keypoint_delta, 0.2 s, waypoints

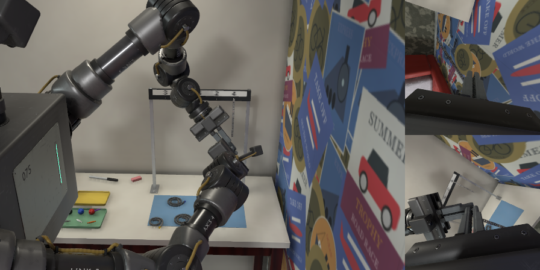R 91 517 1045, 18 22 96, 65 71 -28, 5. L 89 518 1071, 65 71 -28, 76 -64 13, 4. Camera 882, 1 41 91, 100 -1 0

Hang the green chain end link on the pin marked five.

R500500500503504498496496501 L500500499496503500503498501
